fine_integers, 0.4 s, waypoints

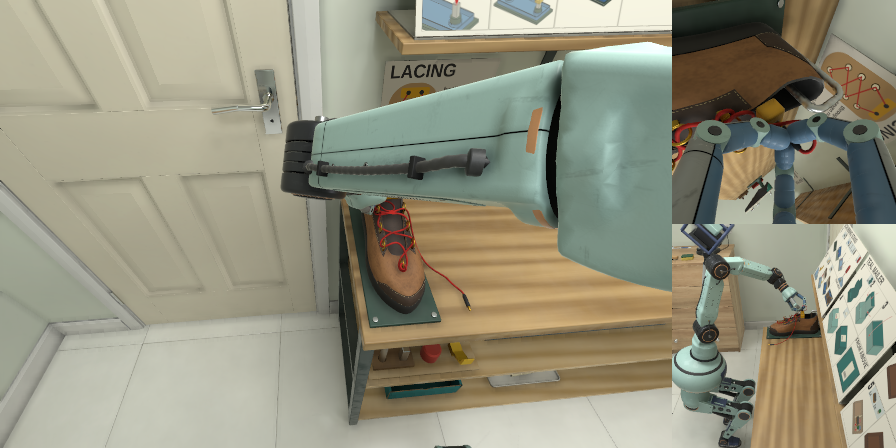R 519 82 962, 61 -48 -63, 54 -32 77, 0, tips 0 -3 129, 9 6 134, -9 6 133. Base. Head -5 46. Camera 90 203 1305, 70 -6 -72, -8 -100 0
51923,8215,96163,20176,10858,4433,39,0,-303,12933,869,632,13362,-912,582,13348,0,0,0,-822,7988

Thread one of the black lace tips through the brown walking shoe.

51995,8124,95583,20204,10900,4372,222,0,530,12325,-975,-535,11664,955,-565,11636,12,-2,0,-847,7988
